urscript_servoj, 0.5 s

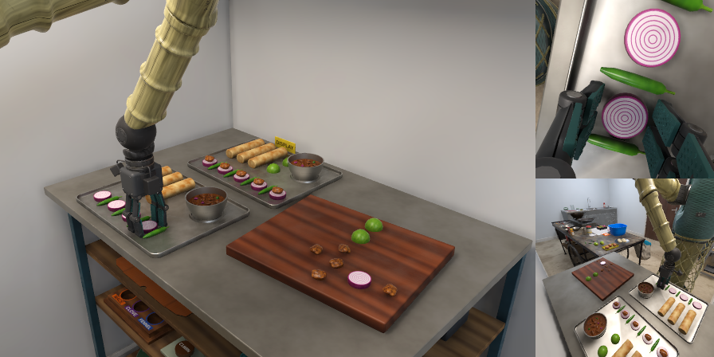R joints 107 16 33 110 -90 -36 8, 622 -68 22, 0 0 -100, 98 -21 0, 53. Torso joints 798. Base. Camera -115 -866 639, 76 48 -43, 53 -85 0
servoj([1.8656, 0.2729, 0.5693, 1.9198, -1.5670, -0.6241, 0.1343])
rq_move(134)
set_torso([0.798])
set_base([0.000, 0.000, 0.0000])

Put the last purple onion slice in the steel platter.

servoj([1.9056, 0.3048, 0.5832, 1.9520, -1.5414, -0.6489, 0.1069])
rq_move(117)
set_base([0.000, 0.000, -0.0001])
